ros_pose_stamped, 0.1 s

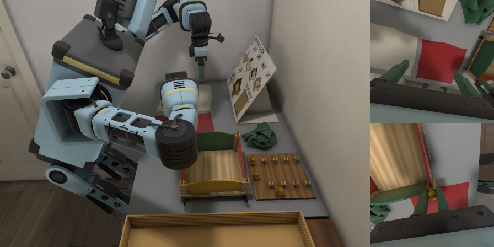R 349 -121 890, 0 0 -100, -100 1 0, 21. L 437 130 1010, -1 1 -100, -1 -100 -1, 110. Base. Camera 408 -961 1527, -4 81 -58, 100 0 -7
right_pose: {position: {x: 0.3485, y: -0.1212, z: 0.8901}, orientation: {x: 0.702, y: -0.712, z: 0.001, w: 0.001}}
right_gripper: {position: 0.0206}
left_pose: {position: {x: 0.4367, y: 0.1296, z: 1.0104}, orientation: {x: -1.000, y: 0.005, z: 0.003, w: 0.003}}
left_gripper: {position: 0.1100}
base: {forward: 0.0000, left: 0.0000, turn_left: 0.000}

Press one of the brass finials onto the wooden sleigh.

right_pose: {position: {x: 0.3485, y: -0.1212, z: 0.8911}, orientation: {x: 0.702, y: -0.712, z: 0.001, w: 0.002}}
right_gripper: {position: 0.0004}
left_pose: {position: {x: 0.4372, y: 0.1296, z: 1.0103}, orientation: {x: -1.000, y: 0.005, z: 0.003, w: 0.003}}
